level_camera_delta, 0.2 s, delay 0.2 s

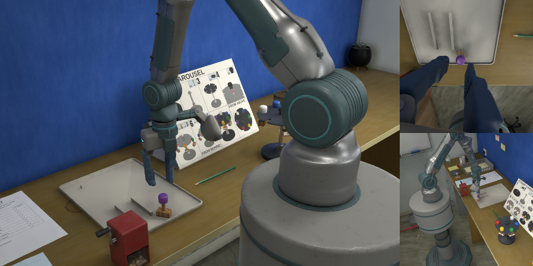R -97 632 1049, 1 100 0, 91 -1 41, 37. Base. Camera 755, -1 43 90, 100 1 0

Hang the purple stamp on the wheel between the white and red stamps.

R500506500500500500500 B500500500
